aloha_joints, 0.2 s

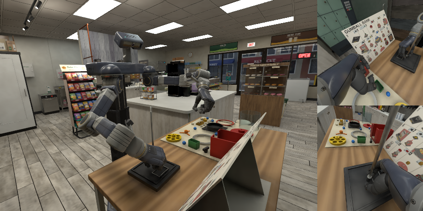R joints 65 60 -57 52 90 -96 -52, 472 -402 942, -30 31 -90, 75 66 -1, 22, tips 15 28 124, 24 66 126, 6 63 124, -10 40 66, -22 39 59. L joints 3 89 -79 52 100 -60 13, 584 -134 1103, -29 -30 -91, -76 65 3, 13, tips 17 -27 106, 18 -67 107, 6 -44 74, -10 -40 66, -21 -39 60. Torso joints 632. Base. Camera 770 -852 1314, -49 84 -22, 87 49 -4
[0.057, 1.557, -1.374, 0.900, 1.738, -1.042, 0.218, 0.14, 0.017, -0.027, 0.106, 0.018, -0.067, 0.107, 0.006, -0.044, 0.074, -0.010, -0.040, 0.066, -0.021, -0.039, 0.060, 1.126, 1.048, -0.994, 0.909, 1.571, -1.674, -0.909, 0.23, 0.015, 0.028, 0.124, 0.024, 0.066, 0.126, 0.006, 0.063, 0.124, -0.010, 0.040, 0.066, -0.022, 0.039, 0.059, 0.632, 0.000, 0.000, 0.000]

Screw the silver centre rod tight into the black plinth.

[0.058, 1.557, -1.373, 0.901, 1.739, -1.043, 0.218, 0.14, 0.018, -0.026, 0.107, 0.018, -0.067, 0.107, 0.006, -0.044, 0.073, -0.010, -0.041, 0.065, -0.021, -0.039, 0.060, 0.860, 1.208, -1.048, 0.516, 1.597, -1.892, -1.387, 0.26, 0.015, 0.028, 0.124, 0.024, 0.066, 0.126, 0.006, 0.069, 0.126, -0.010, 0.040, 0.065, -0.022, 0.039, 0.059, 0.632, 0.000, 0.000, 0.000]
